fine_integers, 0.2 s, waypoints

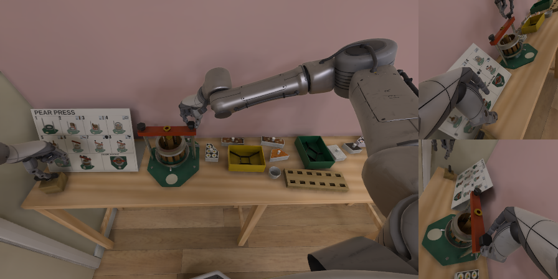R 671 -90 1090, 0 -1 -100, 72 69 -1, 13, tips 15 30 134, 16 71 135, 7 49 68, -11 46 60. L 606 399 1056, 0 0 -100, -72 69 0, 29, tips 13 -19 134, 16 -82 136, 7 -47 80, -11 -43 71. Base. Head -15 48. Camera 133 -18 1598, 64 -17 -75, -26 -97 0
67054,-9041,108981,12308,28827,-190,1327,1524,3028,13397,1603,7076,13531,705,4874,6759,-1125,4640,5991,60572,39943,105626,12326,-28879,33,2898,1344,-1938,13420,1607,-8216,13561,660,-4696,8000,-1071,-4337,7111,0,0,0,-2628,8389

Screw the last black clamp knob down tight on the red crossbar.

67019,-9098,108902,16800,26504,-90,50,1821,5814,12401,2111,4257,12439,702,4814,6787,-1123,4604,6040,60579,39911,105637,12331,-28885,15,2916,1335,-1893,13440,1602,-8233,13567,653,-4702,8016,-1068,-4355,7092,-6,-5,-1,-2602,8382
